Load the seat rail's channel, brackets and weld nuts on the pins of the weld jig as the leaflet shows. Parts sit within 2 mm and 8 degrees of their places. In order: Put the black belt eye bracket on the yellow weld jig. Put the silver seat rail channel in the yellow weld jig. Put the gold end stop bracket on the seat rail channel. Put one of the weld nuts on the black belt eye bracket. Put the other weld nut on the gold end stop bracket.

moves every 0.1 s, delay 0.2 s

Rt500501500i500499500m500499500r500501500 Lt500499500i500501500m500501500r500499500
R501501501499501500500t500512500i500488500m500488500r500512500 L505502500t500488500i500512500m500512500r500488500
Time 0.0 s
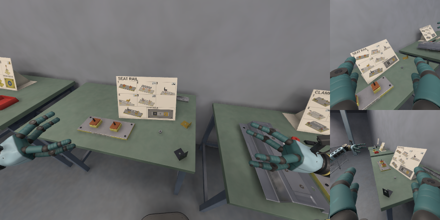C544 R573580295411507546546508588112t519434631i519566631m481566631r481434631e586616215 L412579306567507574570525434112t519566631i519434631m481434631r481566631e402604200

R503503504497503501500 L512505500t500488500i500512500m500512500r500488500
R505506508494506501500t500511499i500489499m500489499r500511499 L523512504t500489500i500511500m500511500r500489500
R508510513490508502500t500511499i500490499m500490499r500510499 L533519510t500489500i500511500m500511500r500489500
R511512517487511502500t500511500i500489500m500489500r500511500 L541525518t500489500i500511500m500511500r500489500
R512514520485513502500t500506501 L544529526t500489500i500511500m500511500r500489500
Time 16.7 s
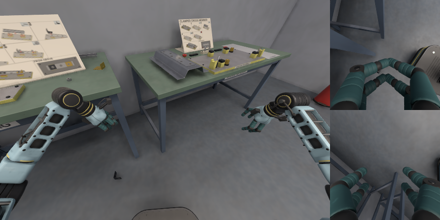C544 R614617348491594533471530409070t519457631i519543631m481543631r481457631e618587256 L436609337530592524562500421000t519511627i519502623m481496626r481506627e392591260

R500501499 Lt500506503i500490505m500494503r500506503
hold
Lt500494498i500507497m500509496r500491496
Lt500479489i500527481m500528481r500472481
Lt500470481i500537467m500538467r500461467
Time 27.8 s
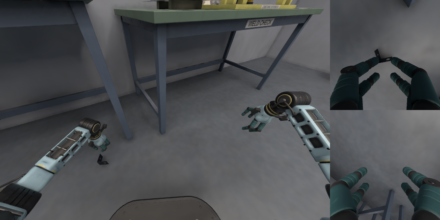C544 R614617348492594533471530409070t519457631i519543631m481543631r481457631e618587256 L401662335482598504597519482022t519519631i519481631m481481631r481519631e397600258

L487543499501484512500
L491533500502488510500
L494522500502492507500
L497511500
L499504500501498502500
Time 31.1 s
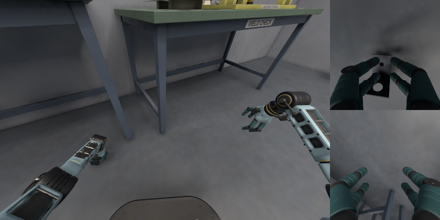C544 R614617348492594533471530409070t519457631i519543631m481543631r481457631e618587256 L384695333463593497593537508021t519518631i519482631m481482631r481518631e415604270

L499468498497508500500
L499473496494514500500
L499481496492518499500
L499489495491521499500
L499493495491522499500
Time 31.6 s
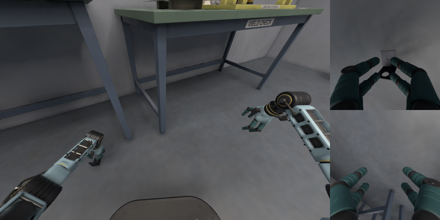C544 R614617348491594533471530409070t519457631i519543631m481543631r481457631e618587256 L384684332463593497593537496021t519518631i519482631m481482631r481518631e406603264

L498494495491522500500
L498495495491522500500
L498496495491522499500
L499497495491522499500
L498497495490522499500
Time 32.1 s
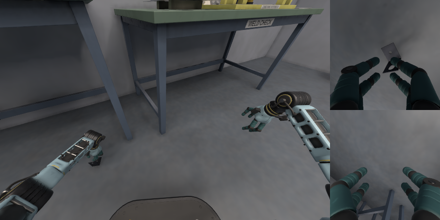C544 R614617348492594533471530409070t519457631i519543631m481543631r481457631e618587256 L383681330462592497586534461021t519518631i519482631m481482631r481518631e402602261

L499497495490522500500
L499497495491522499500
L498498495491522499500
L499498495491522499500
L498498495491522500500
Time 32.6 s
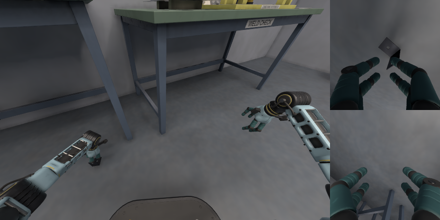C544 R614617348492594533471530409070t519457631i519543631m481543631r481457631e618587256 L382680328462592497567525431021t519518631i519482631m481482631r481518631e399600260

L498498495491522500500
L499499495491522499500
L499499495491521499500
L499499495491521499500
L498500495491521500500
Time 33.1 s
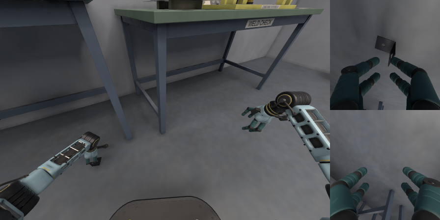C544 R614617348492594533471530409070t519457631i519543631m481543631r481457631e618587256 L382680326461592497540514410021t519518631i519482631m481482631r481518631e396598258

L498499496491520500500
L499499497493517500500
L500499498495512499500
L500500498497506499500
hold
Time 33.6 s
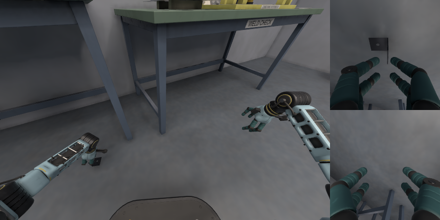C544 R614617348492594533471530409070t519457631i519543631m481543631r481457631e618587256 L381680324461592497512502401021t519518631i519482631m481482631r481518631e394597257

hold
hold
L500505499500498500500
L500512498500495500500
L500520497500494500500
L499525498501495500500t500494500i500504501m500504501r500495500
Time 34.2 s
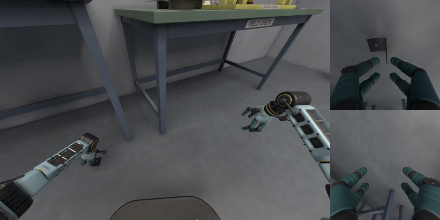C544 R614617348492594533471530409070t519457631i519543631m481543631r481457631e618587256 L381680324461592496509500400021t519518631i519482631m481482631r481518631e394597257

L500524498501497500500
L500520499t500494500i500505500m500504500r500495500
L500514499t500494500i500506500m500506500r500495500
L500509500t500494500i500506500m500506500r500495500
L500505500t500494500i500506500m500505500r500495500
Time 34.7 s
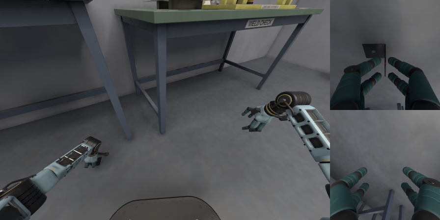C544 R614617348492594533471530409070t519457631i519543631m481543631r481457631e618587256 L381690323462592494516500401011t519513631i519485631m481485631r481514631e400601260

L500502500500500500500t500495500i500506500m500505500r500495500
Lt500500499i500506500m500506500r500495500
Lt500493497i500509496m500508497r500492497
L500500500t500481489i500527483m500525484r500475484
Lt500470480i500539467m500538468r500462468
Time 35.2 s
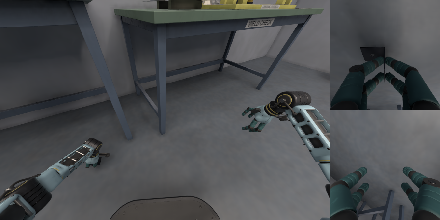C544 R614617348492594533471530409070t519457631i519543631m481543631r481457631e618587256 L381692323461592494516500401000t519507632i519491632m481492632r481508632e401602261

Lt500468476i500542461m500541462r500459462
Lt500469477m500540463r500460463
L500497500t500470478r500460464
L500494500e496495501
L500488500e491493498
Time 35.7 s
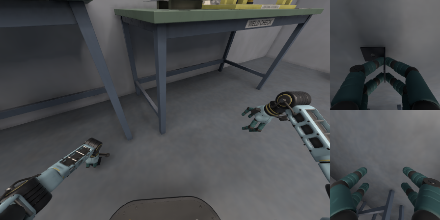C544 R614617348492594533471530409070t519457631i519543631m481543631r481457631e618587256 L381692323461592494516500401000t519505630i519493631m481494631r481506630e402602261

L500482500
L500478500
L500479500
L500485500
hold
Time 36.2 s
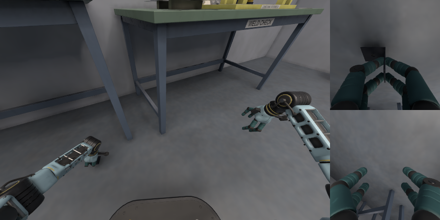C544 R614617348492594533471530409070t519457631i519543631m481543631r481457631e618587256 L381687323461592494516500401000t519505630i519494631m481494631r481506630e398599259

hold
hold
L503492500500503500500
L506483500500506499500
L512468500500511498500
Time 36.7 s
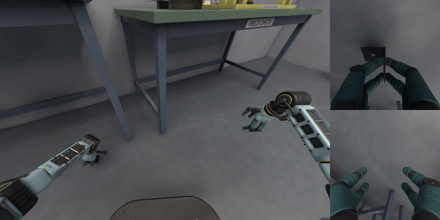C544 R614617348492594533471530409070t519457631i519543631m481543631r481457631e618587256 L381683323461592494516500401000t519505630i519494631m481494631r481506630e396598258

L517456501499516497500
L521447501499520497500
L523444501499522497500
L524444501499522497500
L524444501499522497500
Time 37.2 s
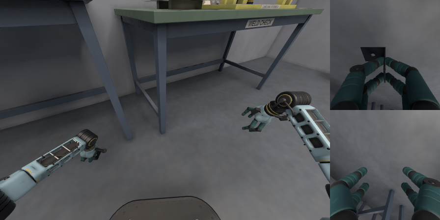C544 R614617348492594533471530409070t519457631i519543631m481543631r481457631e618587256 L388667323464593501494499400000t519505630i519494631m481494631r481506630e389592254

L524446502499523498500
L524447502500523498500
L524449502500523499500
L524450501500523499500
L525452501501523500500
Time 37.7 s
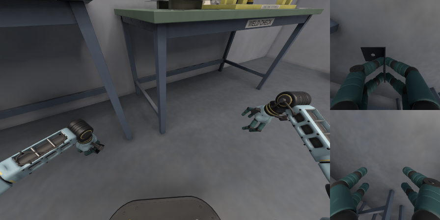C544 R614617348492594533471530409070t519457631i519543631m481543631r481457631e618587256 L399644324469594513461500408000t519505630i519494631m481494631r481506630e382582250

L524454501501523501500
L525456502501523501500
L524457502502523502500t500471479i500542461e498488505
L524459502502522502500e499489506
L522463501502520502500
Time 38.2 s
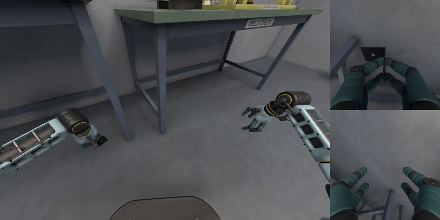C544 R614617348492594533471530409070t519457631i519543631m481543631r481457631e618587256 L409623325475594524432500427000t519505630i519494631m481494631r481506630e379576249

L518471501502516502500
L513480500501512502500
L507489500501507501500
hold
hold
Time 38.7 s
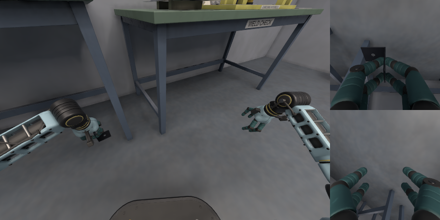C544 R614617348492594533471530409070t519457631i519543631m481543631r481457631e618587256 L418611326479592532416499446000t519505630i519494631m481494631r481506630e379573251

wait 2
R500497500 L499497500
R500494500e500495501 L500494500e500495501
R500489500e500490501 L500489500e500489501
R500484499e500485500 L500485499e500484500
R500480499e499481500 L500481499e500480500
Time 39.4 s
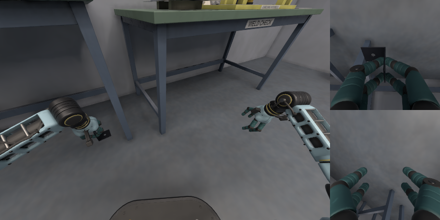C544 R614616348492594533471530409070t519457631i519543631m481543631r481457631e618587256 L418610326479592533415500448000t519505630i519494631m481494631r481506630e379573252

R500476499e499477500 L500476499e500477500
R500472500e500474501 L500472500e500474501
R500468500e501472502 L500468500e500474502
R500470499e501474501 L500470500e500475501
R500472499e500475501 L500472499e500476501
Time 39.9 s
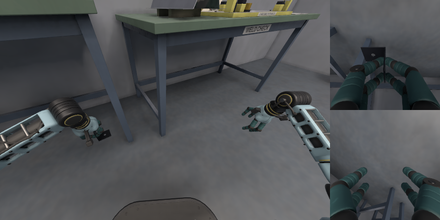C544 R614616348492594533471530409070t519457631i519543631m481543631r481457631e618587256 L418609326479592533415500448000t519505630i519494631m481494631r481506630e379572252

R500475499e499476500 L500475500e500476500
R499475500e499475501 L500474500e500475500
R500474500e499474500 L500474500e500474500
R500471500e500473501 L500471499e500473500
R500472499e500473501 L500472499e500474500
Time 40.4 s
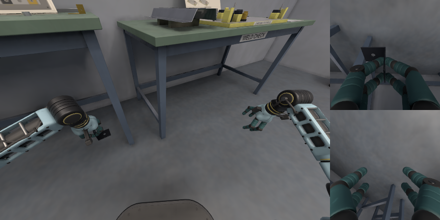C544 R614615348492594533471530409070t519457631i519543631m481543631r481457631e618586257 L418608326479592533415500448000t519505630i519494631m481494631r481506630e379572252

R500472499e500473500 L499472499e500474500
R500474499e500474500 L499474500e500474500
R500474500e500474500 L500475500e500474500
R500473500e500474501 L500473499t500471480i500542460m500540462e500474501
R500473499e500475501 L500473499e500475500
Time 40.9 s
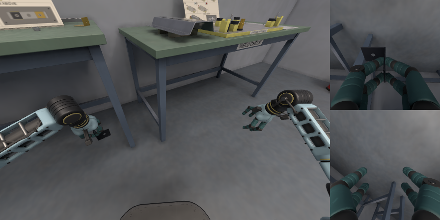C544 R614615348492594533471530409070t519457631i519543631m481543631r481457631e618586257 L418608326479592533415500448000t519505630i519494631m481494631r481506630e379572252

R500474499e500476501 L500474499e500476500
R499477499e499477500 L500477500e500477500
R499476500e499476500 L500475500e500476500
R500473499e500474501 L500473499e500474500
R500473499e500474501 L500473499e500474500
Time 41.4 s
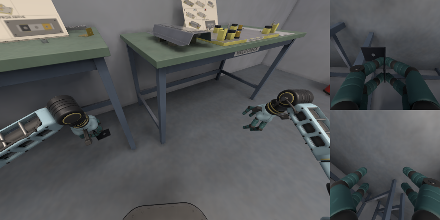C544 R614615348492594533471530409070t519457631i519543631m481543631r481457631e618586257 L418608326479592533415500448000t519505630i519494631m481494630r481506630e379572252

R500474499e500475500 L500475499e500475500
R500474499e500475501 L500474500e500476500
R500475499e500475501 L500475499e500476500
R500474499e500475501 L499474499e500476500
R500475500e499476501 L499475499e500476500
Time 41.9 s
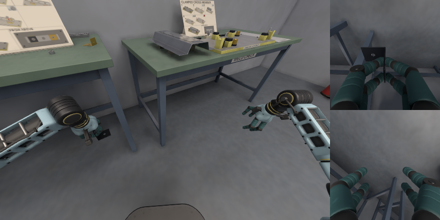C544 R614615348492594533471530409070t519457631i519543631m481543631r481457631e618586256 L418608326479592533415500448000t519505630i519494631m481494630r481506630e379572252

R500475500e499475501 L500475499e500475500
R500474499e499474501 L500474499e500474501
R499473499e500473500 L500473499e500474501
R499473499e500474500 L500473499e500474501
R500474499e500475501 L500474500e500475501
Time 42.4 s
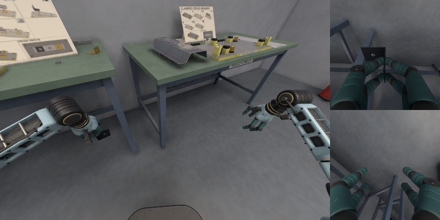C544 R614615348492594533471530409070t519457631i519543631m481543631r481457631e618586256 L418608326479592533415500448000t519505630i519494631m481494630r481506630e379572252

R500475499e499476501 L500475500e500476501
R500476499e499476500 L500476499e500476500
R500478499e499476500 L500478499e500476499
R500481499e499478500 L500481499e500478499
R500486499e499484500 L499486499e500483500
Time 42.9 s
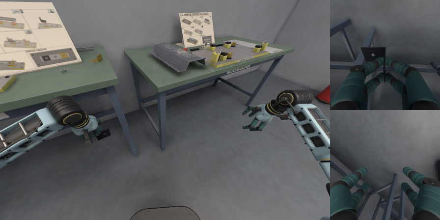C544 R614615348492594533471530409070t519457631i519543631m481543631r481457631e618586256 L418608326479592533415500448000t519505630i519494631m481494630r481506630e379572252

R500491499e499491500 L499491499t500472481i500542459e500490500
Re500496501
hold
hold
hold
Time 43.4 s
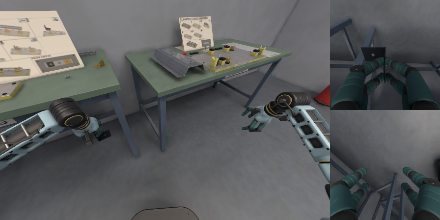C544 R614617348492594533471530409070t519457631i519543631m481543631r481457631e618587256 L418610326479592533415500448000t519505630i519494631m481494630r481506630e379573251

hold
R499497499 L500497499
R499494499e499495501 L500494499e500495501
R500490499e499491501 L500490499e500491501
R500485499e499485501 L500485499e500485501
R500481499e500481501 L500481499e500482501
R500477499e500478501 L500476499e500478501
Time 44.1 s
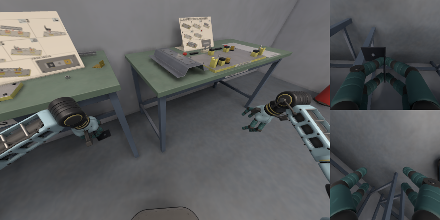C544 R614616348492594533471530409070t519457631i519543631m481543631r481457631e618587256 L418610326479592533415500448000t519505630i519494631m481494630r481506630e379573251

R500473499e500475502 L500473499e500476501
R500468499e500473502 L500469499e501474502
R500468499e500472502 L500469499e501474502
R500470499e500473502 L500470499e501474501
R499473499e500474501 L500472499e500474501
